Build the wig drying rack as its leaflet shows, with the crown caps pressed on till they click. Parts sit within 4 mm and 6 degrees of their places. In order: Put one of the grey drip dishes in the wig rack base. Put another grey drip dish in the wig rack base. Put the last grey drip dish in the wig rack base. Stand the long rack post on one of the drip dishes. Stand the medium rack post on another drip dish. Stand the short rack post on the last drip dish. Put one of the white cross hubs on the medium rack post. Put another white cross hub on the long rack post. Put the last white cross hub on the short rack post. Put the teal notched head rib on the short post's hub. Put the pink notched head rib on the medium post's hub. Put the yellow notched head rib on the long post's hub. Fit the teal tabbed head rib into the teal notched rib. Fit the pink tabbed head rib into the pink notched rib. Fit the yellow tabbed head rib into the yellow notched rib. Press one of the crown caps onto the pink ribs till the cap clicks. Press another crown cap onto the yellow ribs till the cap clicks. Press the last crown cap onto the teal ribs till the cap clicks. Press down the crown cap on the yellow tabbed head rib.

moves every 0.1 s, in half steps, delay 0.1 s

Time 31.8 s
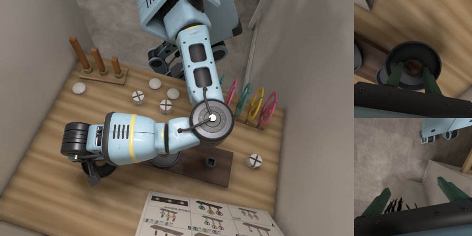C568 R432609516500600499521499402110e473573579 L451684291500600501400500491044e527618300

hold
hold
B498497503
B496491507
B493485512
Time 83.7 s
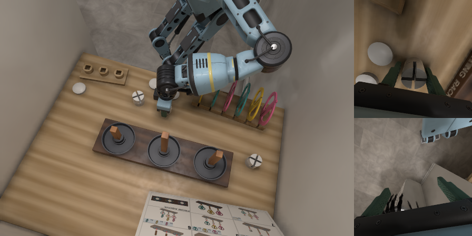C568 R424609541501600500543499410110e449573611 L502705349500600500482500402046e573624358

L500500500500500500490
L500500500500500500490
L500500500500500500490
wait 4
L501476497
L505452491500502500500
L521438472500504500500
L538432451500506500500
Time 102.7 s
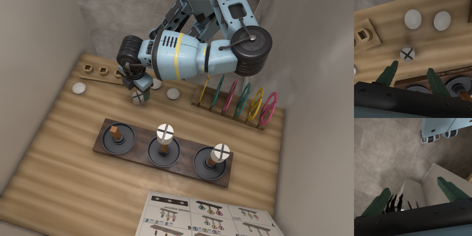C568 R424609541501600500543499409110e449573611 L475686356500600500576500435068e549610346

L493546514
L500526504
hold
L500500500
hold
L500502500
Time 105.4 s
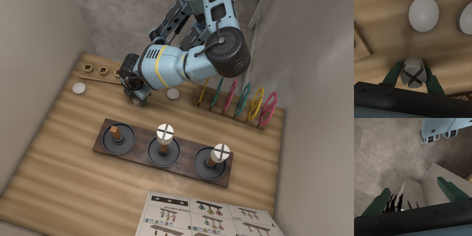C568 R424609541501600500543499409110e449573611 L474705357500600500576500435046e538609344

L500500500500500500490
L500500500500500500490
L500500500500500500490
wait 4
L499476498500502500500
L499450492500504500500
L492432471500512500500
L483424451499522498500
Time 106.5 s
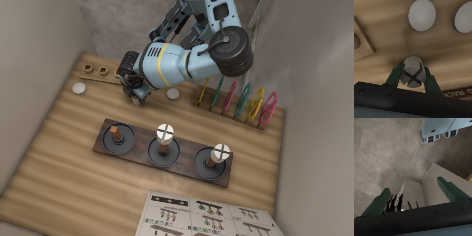C568 R424609541501600500543499410110e449573611 L473696354499600500573500432045e542608345

L479420435499528498500
L477418430500532500500
L477420430500532500500
L477420430499532498500
L477422425499532498500e477484497
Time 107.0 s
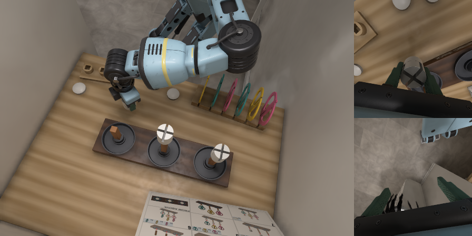C568 R424609541501600500543499410110e449573611 L468676338500600500553500415045e542603345

L475426421500534500500e469480498
L474446418500538500500e458476498
L472466419498538501500e452480499
L481498441497526499500
L490520467497514499500
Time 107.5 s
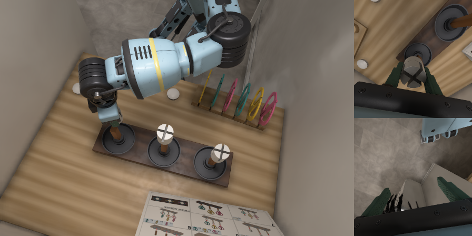C568 R424610541501600500543499409110e449573611 L461662316500600501523501403045e531598345

L496520486498506501500
hold
hold
hold
hold
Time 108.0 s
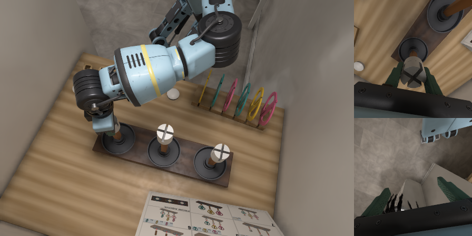C568 R424609541501600500543499409110e449573611 L460665314500600500520500402045e530599344

L499502498
L499506498
L500508500
L500510500
L500510500
L500510500
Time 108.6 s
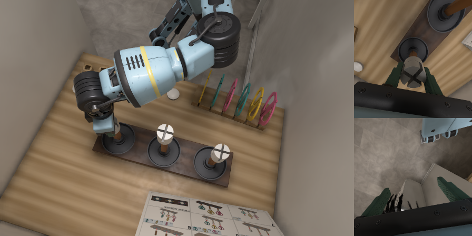C568 R424609541501600500543499409110e449573611 L460667314500600500520500402045e529599344

L500510500
L500510500
L500510500
L500510500
L500510500
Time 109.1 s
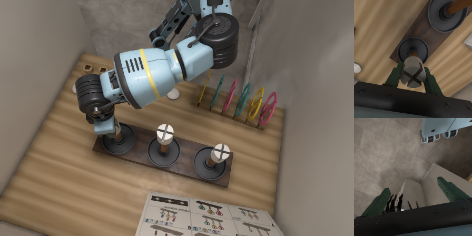C568 R424609541501600500543499409110e449573611 L460670314500600500520500402045e529600344

L500510500
L500512500
L500512500
L500510500
L500508500
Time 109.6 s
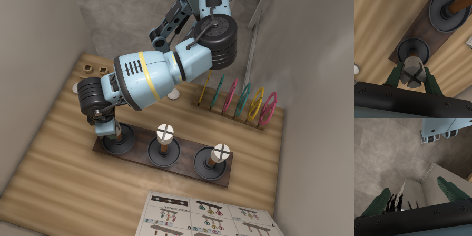C568 R424609541501600500543499409110e449573611 L460673314500600500520500402045e528601344

L500508500
L500508500
L500508500
L500508500
L502512499
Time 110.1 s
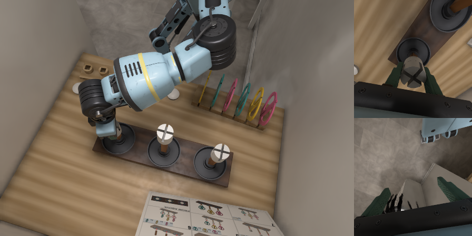C568 R424609541500600500543499409110e449573611 L460674314500600500520500402045e528601344

L500500500
hold
hold
hold
hold
hold
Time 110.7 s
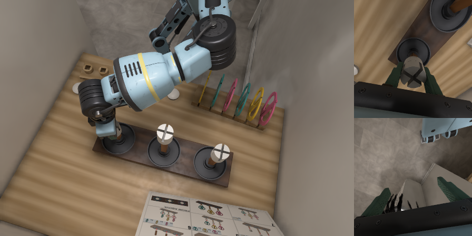C568 R424609541501600500543499410110e449573611 L460674314500600500520500402045e528601344

L502502499500500500517
hold
hold
hold
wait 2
L500476500
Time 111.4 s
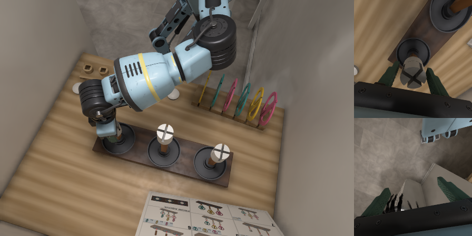C568 R424609541501600500543499409110e449573611 L460674314500600500520500402062e528601344

L503454501
L510436504501496502500
L527432512499492503500
L555454527498484505500
L579482538498476505500
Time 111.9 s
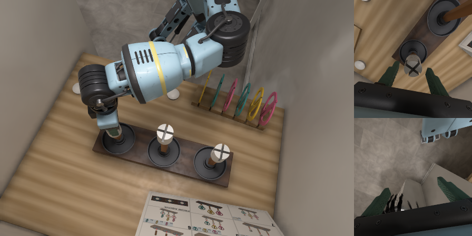C568 R424610541501600500543499410110e449573611 L468660318497600499528499404062e539600345

L592498541499470507500
L592500543499470507500
L592502543499470507500
L590502544498470505500e591578546
L592504543496470506500e584572555
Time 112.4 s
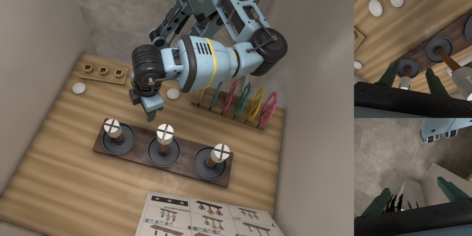C568 R424610541501600500543499409110e449573611 L493659329491599494554500416062e568619354

L594504543496470506500e578576565
L593502541496470506500e572570572
L592504541496470506500e574540577
L589504540497472503500e578510580
L583502536497476503500e574490582
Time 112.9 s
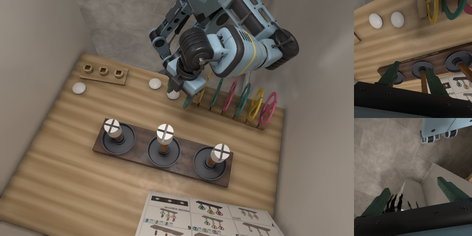C568 R424610541501600500543499410110e449573611 L515660339487598487573500432062e589633374

L566500528496480502500e555492568
L546502522496486502500e533504551
L524502511498492501500
hold
hold
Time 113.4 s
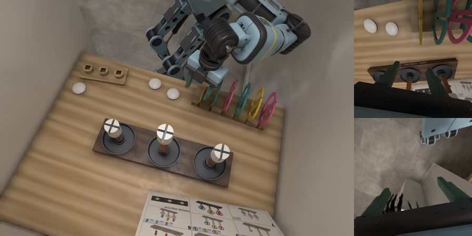C568 R424609541501600500543499409110e449573611 L526660344487598483581500441062e598633386

hold
B501498505
B505494517
B511488535
B515483550
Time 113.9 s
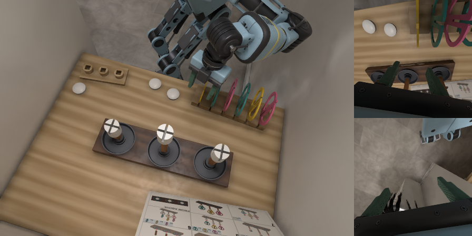C568 R419609537500600500547500412110e440573609 L532660346488598482584500445062e600633391

B518480560
B519479563
B519480560
B515483550
B510489534
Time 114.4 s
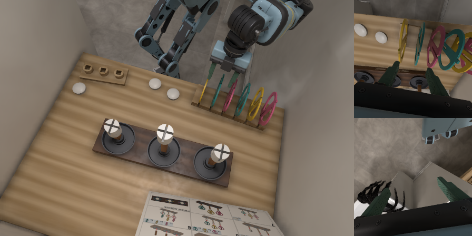C568 R397610519501600500565499424110e403573594 L548660358493598480594500465062e606633417

B505495516
hold
hold
hold
hold
